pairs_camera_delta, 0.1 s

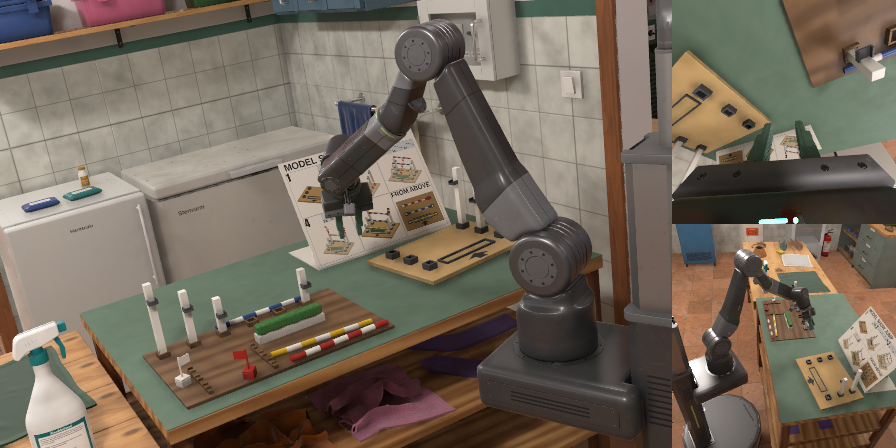R 33 16 1953, 9 73 68, -98 20 -8, 31. Base. Camera 763, -16 -94 -30

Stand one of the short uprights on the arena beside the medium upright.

position x=-43 y=+18 z=-27 rotation rx=-1.6 ry=-7.9 rz=-2.2 | base forward=+0 left=+0 turn_left=+0.0
